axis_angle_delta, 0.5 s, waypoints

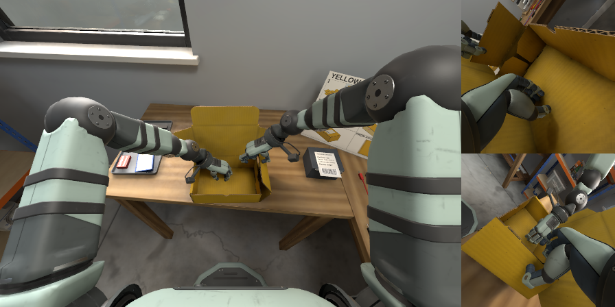R 478 -85 125, 1 -6 -100, 2 100 -6, 30, tips 13 10 91, 13 68 91, 5 36 62, -8 34 55. L 479 38 15, 2 -1 -100, -4 100 -1, 20, tips 12 -23 104, 18 -57 106, 3 -56 105, -10 -57 102. Base. Head 0 52. Camera 126 1 624, 62 0 -78, 0 -100 0

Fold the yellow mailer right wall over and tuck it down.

right position: 0.2 -7.9 2.4; rotation: 0.99 -0.01 0.13 3.6; gripper: 2.9; thumb: 0.0 0.0 0.0; index: 0.0 0.0 0.0; middle: 0.0 0.0 0.0; ring: 0.0 0.0 0.0
left position: -0.1 0.1 -1.2; rotation: 0.82 0.58 0.01 0.5; gripper: 0.4; thumb: 0.0 -0.6 -0.1; index: 0.0 0.4 -0.1; middle: 0.0 0.1 0.0
base: 0.0 0.0 0.0
